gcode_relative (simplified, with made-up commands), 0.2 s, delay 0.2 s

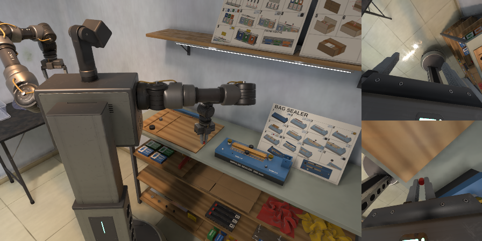R 266 -497 62, 0 0 -100, 37 -93 0, 15. L 534 380 358, 0 0 -100, 0 -100 0, 110. Base. Camera -819 -331 864, 86 -2 -52, -3 -100 -1

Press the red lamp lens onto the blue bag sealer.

T1 G91 G1 X-24.3 Y-31.9 Z8.0 A0.0 B0.0 C0.0 S7.4
